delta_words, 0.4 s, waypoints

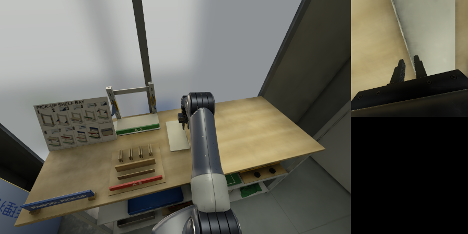R 73 725 688, 0 100 -1, -99 0 -17, 24. Base. Camera 783, 0 67 74, 100 0 0

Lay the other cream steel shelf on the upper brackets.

R down 40 tipaway 0 B500500500
